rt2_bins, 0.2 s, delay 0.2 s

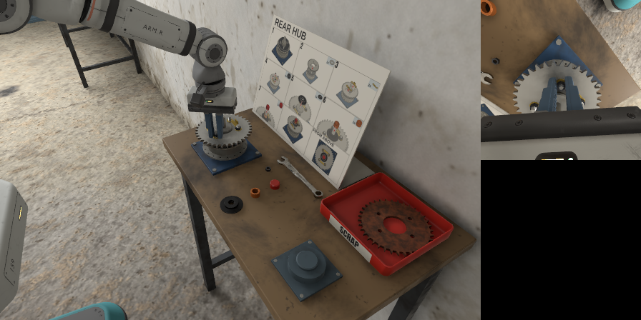R 674 98 96, 0 0 -100, -86 51 0, 12. Base. Camera 498 -594 605, 25 72 -65, 93 -36 -4

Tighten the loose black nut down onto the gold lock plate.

0 130 128 128 129 128 219 192 128 128 128
